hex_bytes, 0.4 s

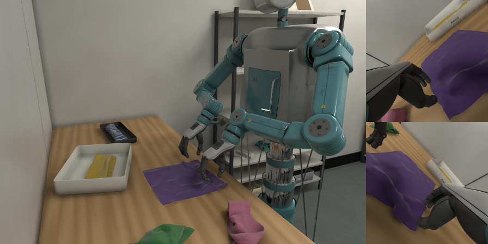R 33 482 1140, 0 100 0, -92 0 -38, 38, tips 16 21 125, 21 74 126, 4 75 126. L 99 475 916, 0 100 0, 92 0 40, 36, tips 15 -21 124, 21 -73 126, 4 -73 125. Base. Camera 532, -1 29 96, 100 2 0

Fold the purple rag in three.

7D994C68D800800800AC47FB82E7F77FF7C97FA8007EE7FC74D7096E78037FE83D8D67FF8228008007E68008007DE7FB800800800
